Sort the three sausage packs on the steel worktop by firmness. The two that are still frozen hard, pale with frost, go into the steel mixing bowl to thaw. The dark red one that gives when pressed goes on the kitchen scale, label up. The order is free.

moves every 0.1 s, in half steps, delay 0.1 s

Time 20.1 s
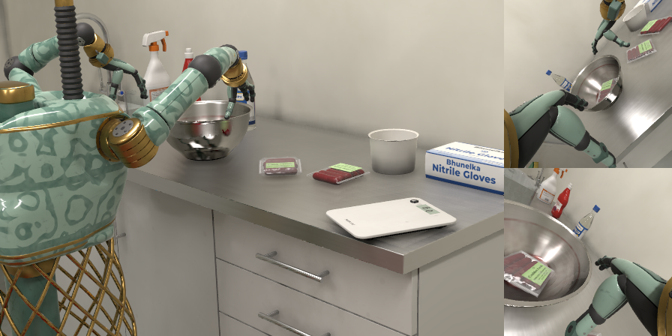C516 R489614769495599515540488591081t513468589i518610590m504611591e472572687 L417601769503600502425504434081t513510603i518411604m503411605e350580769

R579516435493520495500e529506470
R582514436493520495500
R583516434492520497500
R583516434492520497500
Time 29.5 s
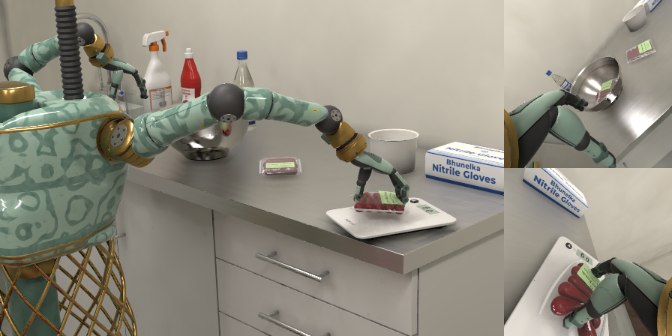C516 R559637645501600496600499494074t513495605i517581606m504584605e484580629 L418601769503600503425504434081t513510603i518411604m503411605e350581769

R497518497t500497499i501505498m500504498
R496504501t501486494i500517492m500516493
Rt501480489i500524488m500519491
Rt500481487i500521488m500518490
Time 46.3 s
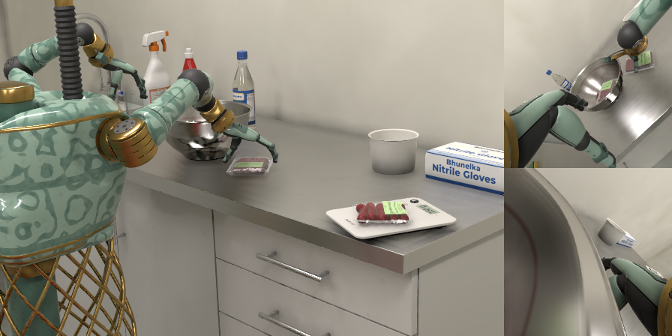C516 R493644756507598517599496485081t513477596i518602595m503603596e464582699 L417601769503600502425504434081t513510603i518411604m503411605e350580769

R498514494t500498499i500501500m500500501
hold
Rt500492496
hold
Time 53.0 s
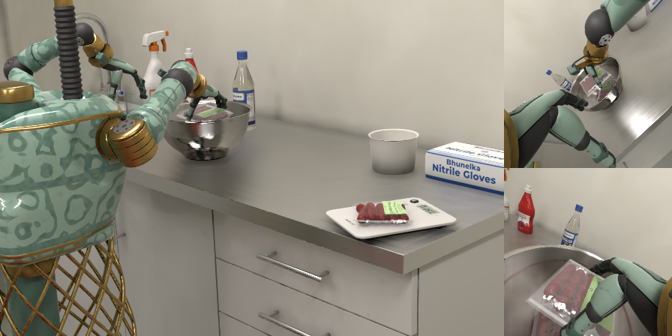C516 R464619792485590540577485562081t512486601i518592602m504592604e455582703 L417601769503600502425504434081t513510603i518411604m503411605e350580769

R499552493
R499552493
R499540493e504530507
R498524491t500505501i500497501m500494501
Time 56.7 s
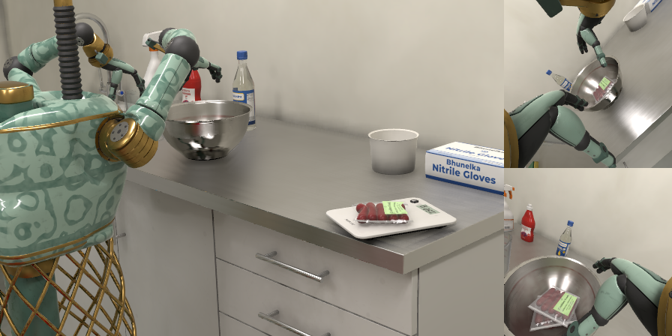C516 R460597775485590540577485562081t513475594i518604595m503604597e461562687 L417601769503600502425504434081t513510603i518411604m503411605e350580769

hold
hold
hold
R500500497
hold
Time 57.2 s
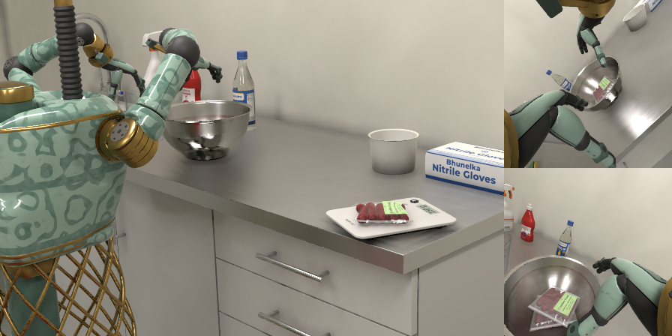C516 R460597775485590540577485562081t513475594i518604595m503604597e461562687 L417601769503600502425504434081t513510603i518411604m503411605e350580769

hold
hold
hold
hold
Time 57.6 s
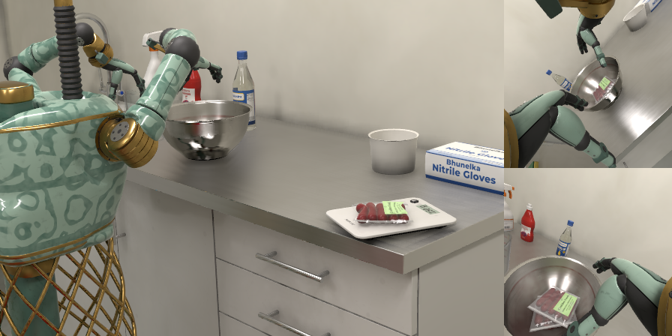C516 R460597775485590540577486562081t513475594i518604595m503604597e461563687 L417601769503600502425504434081t513510603i518411604m503411605e350580769

hold
hold
hold
hold
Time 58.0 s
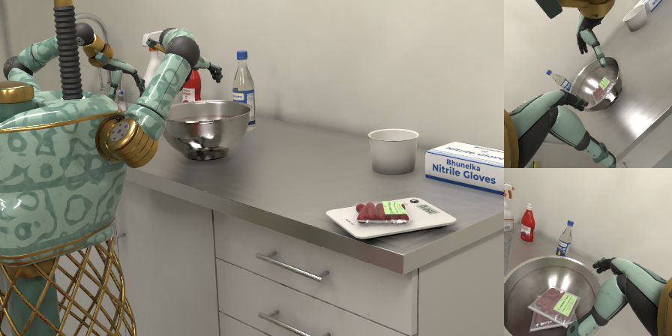C516 R460597775485590540577485562081t513475594i518604595m503604597e461563687 L417601769503600502425504434081t513510603i518411604m503411605e350580769

done
